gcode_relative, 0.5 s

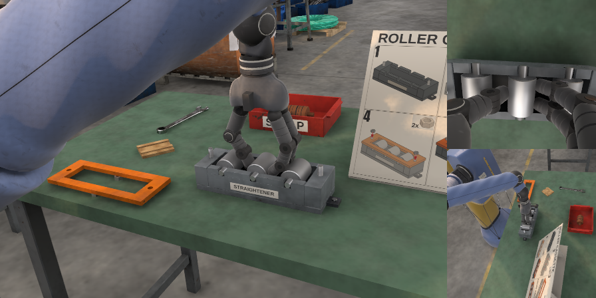R 652 -206 914, 1 0 -100, 25 -97 0, 35, tips 0 -29 176, 15 28 178, -15 28 178. Base. Camera 63 -713 1306, 63 65 -42, 69 -72 -8

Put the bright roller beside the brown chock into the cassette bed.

G91 G1 X0.0 Y0.1 Z-1.1 A0.0 B0.0 C0.0 S42.6
M100 (thumb) 0.0 -29.9 9.1
M100 (index) 0.0 23.0 6.7
M100 (middle) 0.0 24.0 7.0
